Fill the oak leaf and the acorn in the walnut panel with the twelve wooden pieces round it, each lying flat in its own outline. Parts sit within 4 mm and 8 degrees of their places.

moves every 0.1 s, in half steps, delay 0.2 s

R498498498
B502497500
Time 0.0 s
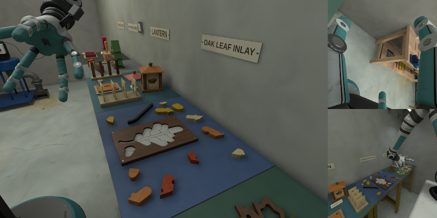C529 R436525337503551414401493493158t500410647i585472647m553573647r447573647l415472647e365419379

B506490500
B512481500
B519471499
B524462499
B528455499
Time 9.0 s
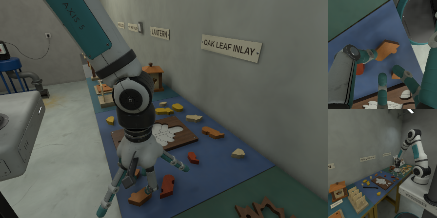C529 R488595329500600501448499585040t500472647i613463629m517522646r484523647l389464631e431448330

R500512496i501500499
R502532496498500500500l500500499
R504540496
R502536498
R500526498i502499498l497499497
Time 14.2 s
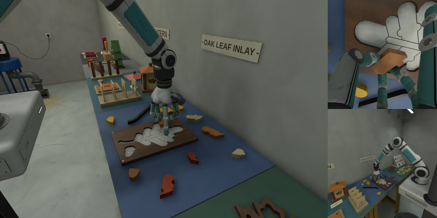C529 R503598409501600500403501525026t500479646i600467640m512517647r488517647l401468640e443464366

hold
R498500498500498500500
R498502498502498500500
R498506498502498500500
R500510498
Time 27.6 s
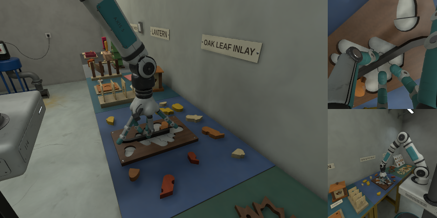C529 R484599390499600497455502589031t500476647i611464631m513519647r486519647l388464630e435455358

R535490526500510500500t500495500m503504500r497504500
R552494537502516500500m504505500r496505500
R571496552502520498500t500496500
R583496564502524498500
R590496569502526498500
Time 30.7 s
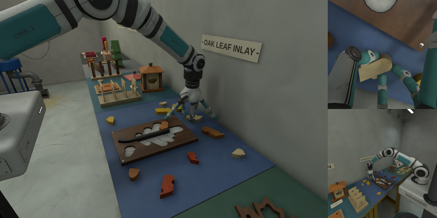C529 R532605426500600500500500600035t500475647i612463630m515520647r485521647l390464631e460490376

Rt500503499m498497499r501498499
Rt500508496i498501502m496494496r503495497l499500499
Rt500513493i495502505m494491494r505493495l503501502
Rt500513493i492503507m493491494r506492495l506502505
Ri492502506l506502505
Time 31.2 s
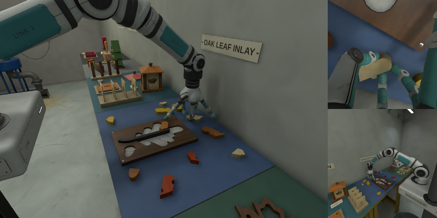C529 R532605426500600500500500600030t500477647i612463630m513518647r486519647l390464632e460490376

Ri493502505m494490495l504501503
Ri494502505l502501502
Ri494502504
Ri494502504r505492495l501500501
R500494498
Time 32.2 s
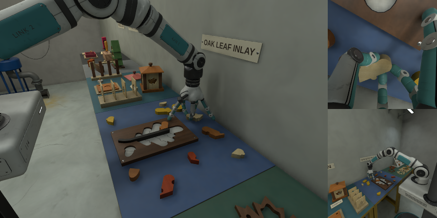C529 R532603426500600500500500600028t500478646i597469642m513518647r487518646l401468641e459489376

R493468486500526500500i496501502m495490495
R489476483500538500500
R487484477500554500500
R482490469500568500500
R480492465500576500500
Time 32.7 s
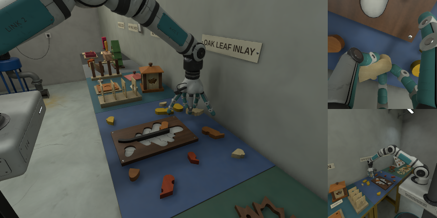C529 R531595425501600500514500599028t500478646i592470644m513518646r487518646l402468641e457483373

R480494465500580500500
R482496465500580500500
R482496465500580500500
R480496465500580500500
R480498465500580500500
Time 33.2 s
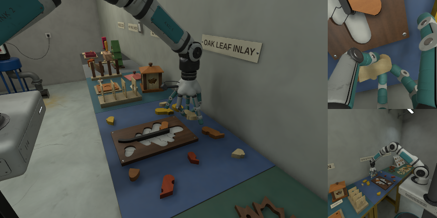C529 R526593416501600500578500563028t500478646i590470645m513518646r487518646l402468641e453476369

R480498465500580500500
R480498465500580500500
R482496465500580500500i499501500m496489495r503491496
R480498465500578500500
R480498467500578500500
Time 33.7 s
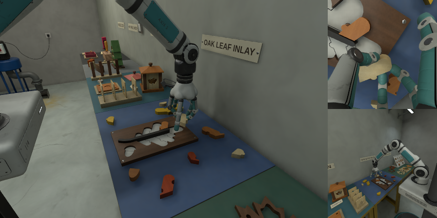C529 R522593408500600499600500499028t500478646i590470645m513518646r487518646l402468641e450470364

R480498465500580500500
R482496465500580500500
R480498465500580500500
R480498465500580500500
R480498465500580500500
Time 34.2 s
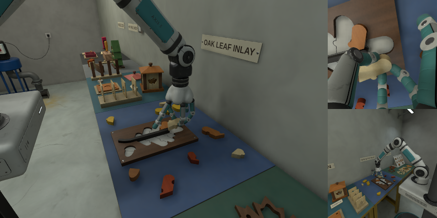C529 R517593399500600499572499430028t500478646i589471645m513518646r487518646l402468641e448465360

R482496465500580500500
R480498465500580500500
R482502469500572500500
R485510473500560500500
R489514481500546500500
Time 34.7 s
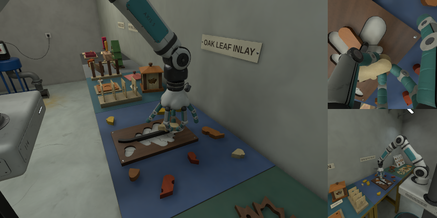C529 R512593390499600499504499400028t500478646i589471645m513518646r487518646l402468641e444460356

R493514486500530500500
R496512492500516500500
R496508494
R498504496
R498502498500500500500
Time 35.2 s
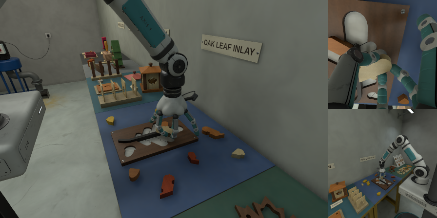C529 R509596385499600500459500409028t500478646i589471645m513518646r487518646l402468641e445460354

hold
hold
R500498498
R500500498502502498500
R498502496504502498500
R498506496504502498500
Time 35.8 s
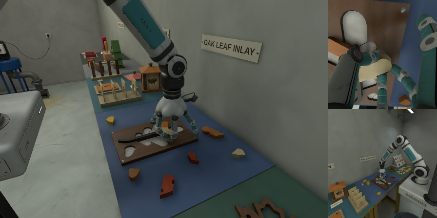C529 R508597384499600500458499409028t500478646i589471645m513518646r487518646l402468641e445461354

R500510496
R498512500m497489495r503492497
R494508506
R494504508
R496502502
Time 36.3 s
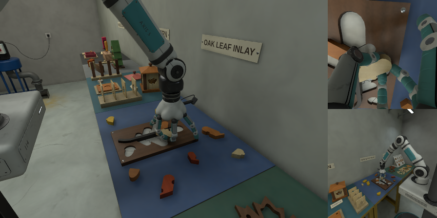C529 R508600384501600502457502410028t500478646i589471645m513518646r487518646l402468641e446461354

R498502498
R500504498
R500506498
R500504498
R500504498
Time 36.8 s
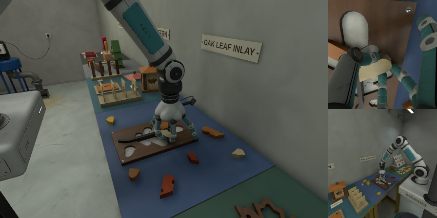C529 R508601386501600502457502410028t500478646i589471645m514517646r487518646l402468641e446462355

hold
Rt500507497m498495498r501496498l499500500
Rt500501500m500499500r500499500
Rt500499500m500501500r500501500
R498500496m501501500r500501500
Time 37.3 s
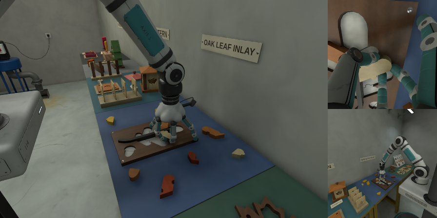C529 R508602386501600502457502410028t500478646i589471645m513517646r487518646l402468641e447463356

Rt500500499r499501500l501500501
Rt500499499m502501500r499501500
Rt500496499i502499499m504505500r497504500l500499500
Rt500495500i511496494m505507501l493498495
Ri516495491m505507501l494498495
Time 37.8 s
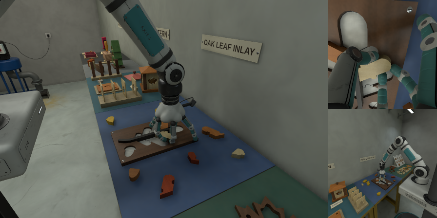C529 R508603386501600502457502410032t500475647i589471645m514518646r486520647l401468641e447463356

Ri515495490m504506501l489497491
Ri512496491l491497493
Ri509497493m502504501l492498493
Ri507498494
Rl498499498
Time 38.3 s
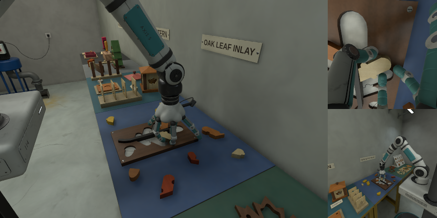C529 R508602386501600502457502410042t500471647i604466636m518524646r483523647l394465635e447463356

Rm501502501l496499496
R500494498t500501500m500502501l496499496
R500488498m500501501l497499497
R500478498m499499500
R498468498m499497500l498499498
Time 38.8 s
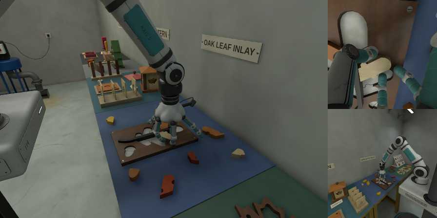C529 R508602386501600502457502410044t500471647i612464629m519526647r483523647l390464631e447462356

R496468492l497499497
R489478483500496500500m499498500
R478488467500492500500t500501500r500499500l498499498
R465492450500488500500l497499497
R450494430500484500500
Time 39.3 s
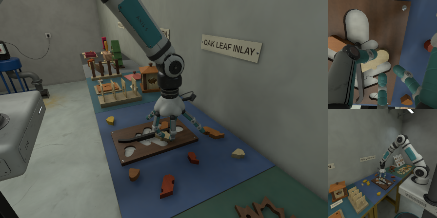C529 R507596384501600502458502409042t500471647i613464629m518524647r483523647l389464631e443459353

R437496411498480500500l498499498
R431496399498478500500t500499500
R429498398498478502500
R433500407498480502500
R446504423498482500500
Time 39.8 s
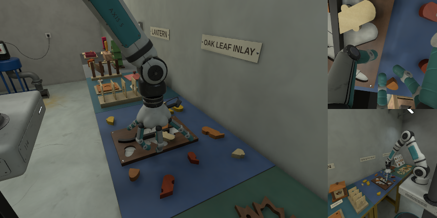C529 R493595364501600501473502404040t500472647i613464629m517523647r483522647l387463629e434451344

R461508444498486500500
R472514463498492502500
R485512479
R495504490
hold
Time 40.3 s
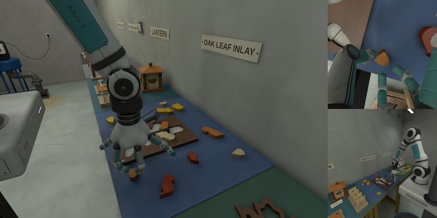C529 R479597346500600501488501401041t500471647i613464629m517523647r483522647l387463629e427447336

hold
hold
hold
R498500500
hold
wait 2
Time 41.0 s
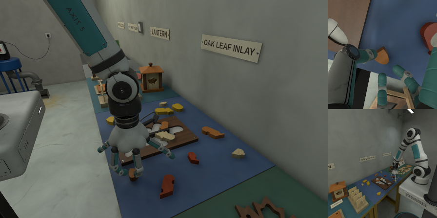C529 R479597345500600500488500401041t500471647i613464629m517523647r483522647l387463629e428447336

R500508498500498498500
R500520498
R498526498500498500500
R498526498
R500520498
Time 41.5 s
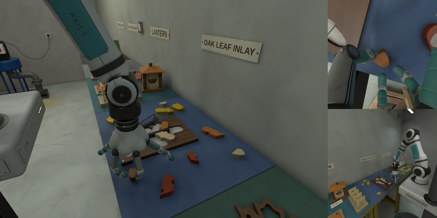C529 R479601345500600500489500401041t500471647i613464629m517523647r483522647l387463629e430448336

R500514498
hold
hold
Rt500502500m498498500r501499500
Rt500505500m497496500r503496500
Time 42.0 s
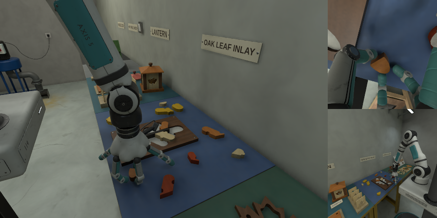C529 R479605345500600500489500401041t500471647i613464629m517523647r483522647l387463629e435451337

Rm497495500
Rt500505500m497495500r503496500
Rt500505500m496495500r503496500
Rt500505500m496495500r503496500
Rt500501499m498498499r501499499
Rt500504497i498500502m497496497r503497497l502501501
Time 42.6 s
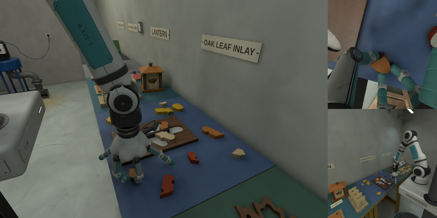C529 R479605345500600500489500401029t500477647i613464629m514518647r486518647l387463629e435451337

Rt500508495i496501504m495494495r504495496l504502504
Rt500510495i494502505m495493495r505494496l506502505
Rt500509496i494502505m495494496l506502505
Ri494502505l506502505
Ri494502505l506502505
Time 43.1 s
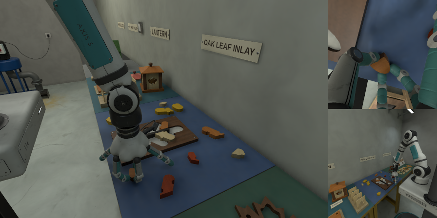C529 R479605345500600500489500401027t500478646i611464631m513517647r487517646l389464631e435451337

Ri494502504l506502505
Ri494502504l506502504
Ri494502504l506502504
R498492498i493502504
R498484498i493502504l505502503
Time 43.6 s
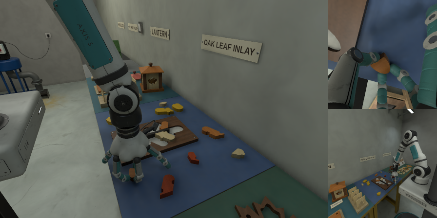C529 R479605345500600500489500401027t500479646i601467639m513517646r487517646l398467638e435451337

R498472498
R498466500i495501502
R496464506i496501502l503501501
R493466514
R489472529500498500500l503501501
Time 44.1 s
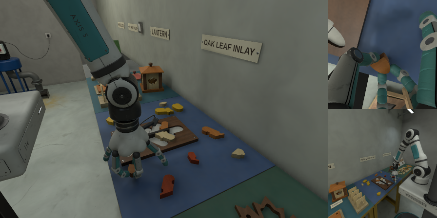C529 R479600345500600500489500401027t500479646i592470644m513517646r487517646l405470643e430448336

R484482543500496500500l504501502
R479490557500494500500
R475494567502494500500
R479500561502494500500
R483508549
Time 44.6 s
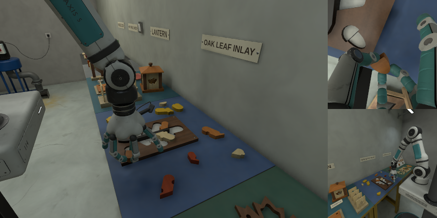C529 R476593355501600499492500400027t500479646i589471645m513517646r487517646l410471645e422445339

R488514533500498502500
R493514518500498502500
R496510508502498500500
R498508500
hold
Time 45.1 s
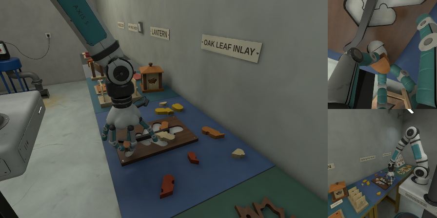C529 R472596367500600499495499400027t500479646i589471645m513517646r487517646l411471646e423446344

hold
hold
hold
R498502498
R498506498
R498510498502502500500
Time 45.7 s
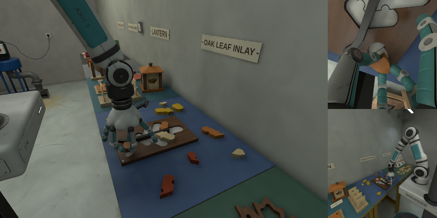C529 R471597367500600500496500400027t500479646i589471645m513517646r487517646l411471646e424447345

R500512498
R500510498500500498500
R500508498
R498508498
R500508498
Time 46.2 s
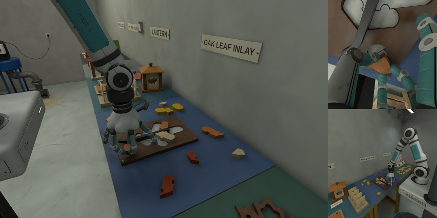C529 R471600367501600501495501400027t500479646i589471645m513517646r487517646l411471646e427448346

R500508498
R498508498t500506498m496495498r504496498
Rt500502499m499498499r501499499
Rt500500499m500501500r500501500
Rt500500499m500501500
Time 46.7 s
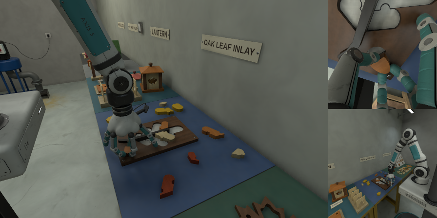C529 R471602367501600500495501400027t500478646i589471645m513517646r487517646l411471646e429449347

Rt500499500m501501500r499501500
Rt500499500m501502500r499501500
Rt500497500m502503500r498503500
Rt500495500i508498496m504506500r497505500l492497496
Rt500496500i513496492m504507500r496506500l487496492
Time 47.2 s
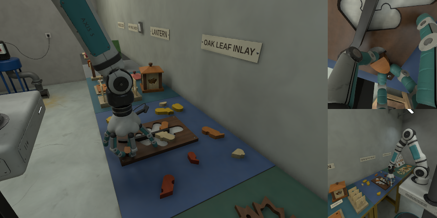C529 R471603367501600500495500400030t500476646i589471645m514518646r486518646l411471646e429449347

Ri513496492m504506501r496506501l483495489
Ri513496491m503505501r497505501l485495489
Ri511496492m501502501
Ri509497492r499503501l493497494
Ri506498495l495498496
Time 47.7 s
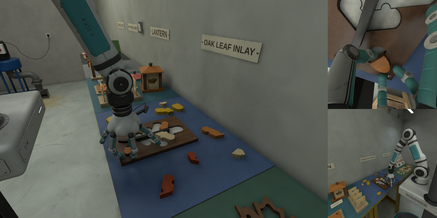C529 R471603367501600500495500400043t500472646i603467637m518524646r482524646l396466636e429449347

Rm500500501r500501501
Ri504499497
R500492496i502500498m499499500
R500484498i501500499m499499500r501500501
R498474498r501498500
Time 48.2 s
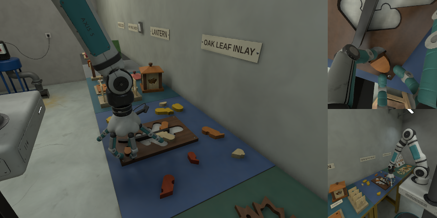C529 R471602367501600500495500400044t500472646i612464630m518525647r482525646l387463629e429449347

R500468500i502499497
R504472508500496500500
R511484519500492500500t500498501i503499497m501501500r499500500
R522492537500486502500t500494501i502499498m503504500r497504500
R533494554500478500500t500491500m505507500r495507500
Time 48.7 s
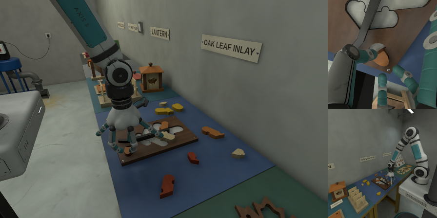C529 R472596368501600500496501400042t500472646i610464632m517524647r483524647l387463629e423447345

R544496574500470500500t500489500i503499497m507509500r494509500
R551498589500466500500
R555498597500464500500t500495500
R557496597502462500500
R557498597502462500500
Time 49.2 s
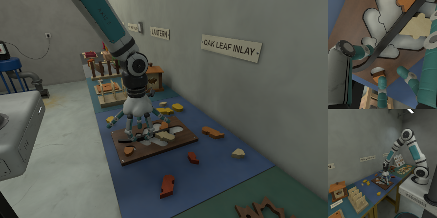C529 R482595386500600500519500402063t500460647i611464631m523532647r477532647l387463629e430451353

R555498595502462500500
R555498597502462500500
R555498597502464500500
R555498597500464500500
R557498595500462498500
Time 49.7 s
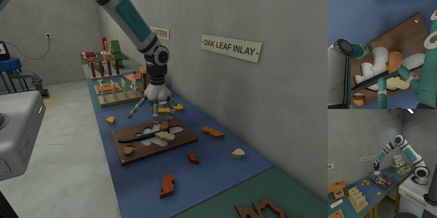C529 R497595413500600500553500415067t500458647i611464631m524534647r476533647l387463629e440462367

R557498595502462498500
R553498593502464500500
R546500580502470500500
R537504562502476498500
R524508543502484498500
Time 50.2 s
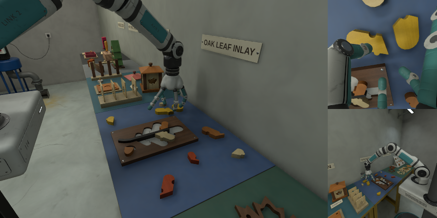C529 R513595440499600499579500439067t500458647i611464631m524534647r476533647l387463629e448480381

R513512525502490500500
R507506510
R502500502
R500496498
hold
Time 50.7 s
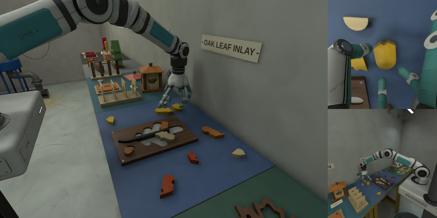C529 R519598451499600500587500451067t500458647i611464631m524534647r476533647l387463629e452493387

hold
hold
R500496496
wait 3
R500508498500498498500
R500518498
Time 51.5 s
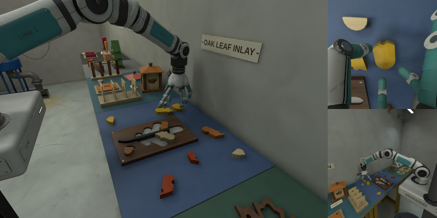C529 R519598451499600500587500450067t500458647i611464631m524534647r476533647l387463629e452493387

R498524496
R498524496
R498520496
R500512498
R500506498
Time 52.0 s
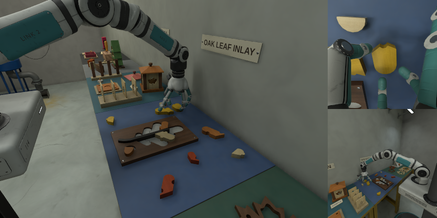C529 R519602451500600500587500451067t500458647i611464631m524534647r476533647l387463629e453495387

hold
hold
Rt500502500i502500498m499498500r502498500
Rt500506500m497496500r504495500
Rm497496500
Rt500506500i502499498m497496500r503495500
